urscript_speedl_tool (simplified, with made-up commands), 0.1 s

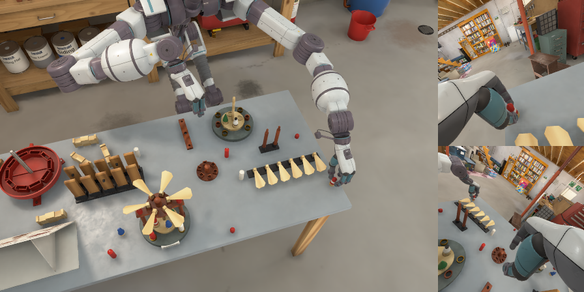R -89 1026 858, 3 100 -4, 51 -5 -86, 22, tips 21 29 153, 23 87 155, 9 54 93. L 487 1256 666, -10 98 -14, -43 9 90, 6, tips 22 -39 154, 24 -78 155, 9 -54 93. Base. Camera 1299, 0 83 55, 100 0 0

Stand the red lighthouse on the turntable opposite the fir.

right: speedl(in_tool([0.000, 0.000, 0.000, 0.00, 0.00, 0.00]), a=5)
right: rq_move(208)
right: set_thumb([0.000, 0.000, 0.000])
right: set_index([0.000, 0.000, 0.000])
right: set_middle([0.000, 0.000, 0.000])
left: speedl(in_tool([0.000, 0.000, 0.000, 0.00, 0.00, 0.00]), a=5)
left: rq_move(255)
left: set_thumb([-0.005, -0.015, 0.000])
left: set_index([-0.002, 0.016, 0.000])
left: set_middle([0.000, 0.000, 0.000])
set_base([0.000, 0.000, 0.00])
